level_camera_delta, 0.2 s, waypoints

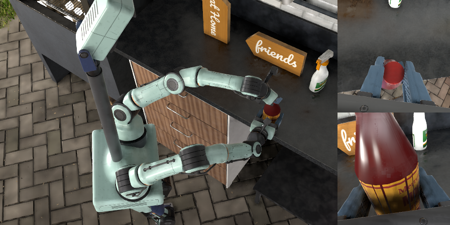R 281 1486 978, 50 18 85, 86 1 -51, 69. L 277 1358 970, 49 80 34, 58 -1 -81, 32. Camera 1564, -9 82 56, 99 11 0

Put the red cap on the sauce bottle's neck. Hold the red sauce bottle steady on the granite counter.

R500500500500500500489 L500500500500500500486
